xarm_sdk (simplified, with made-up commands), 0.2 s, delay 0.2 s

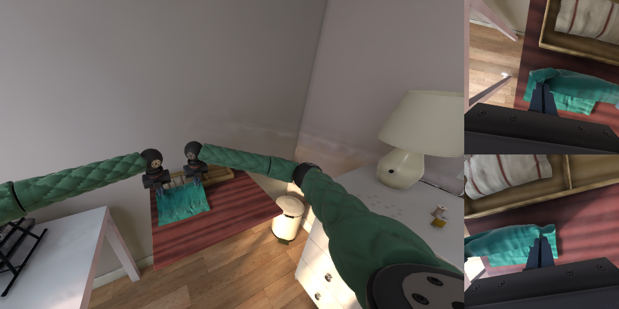R 831 -178 114, 15 0 -99, -1 -100 0, 2. L 834 -1 114, 14 0 -99, -1 -100 0, 2. Base. Camera 148 -43 650, 79 -39 -48, -45 -89 0
right.set_servo_cartesian([830.9, -177.7, 114.2, -179.9, -8.4, -0.4])
right.set_gripper_position(18)
left.set_servo_cartesian([833.8, -0.9, 113.7, 179.9, -8.2, -0.8])
left.set_gripper_position(16)
base.move(0.0, 0.0, 0.0)

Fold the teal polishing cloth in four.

right.set_servo_cartesian([786.2, -178.8, 77.0, -180.2, -4.4, -1.3])
right.set_gripper_position(43)
left.set_servo_cartesian([792.5, 5.8, 78.1, 180.1, -4.5, -1.5])
left.set_gripper_position(31)
base.move(0.0, -0.1, 0.0)
